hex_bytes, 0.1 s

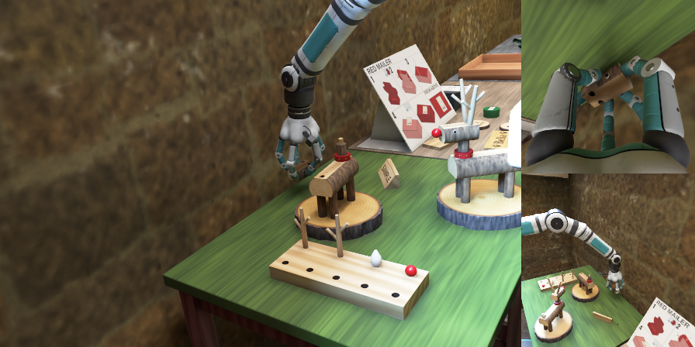R 43 479 1228, -8 99 9, -73 -12 67, 40, tips 0 -29 146, 40 -12 146, 15 23 145, -14 23 145, -41 -13 146. Base. Camera 544, -5 36 93, 99 13 0

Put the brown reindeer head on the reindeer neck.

8027F97AC7B48018DDD8480080080080080080080E8008007F27F380D800800800800800800
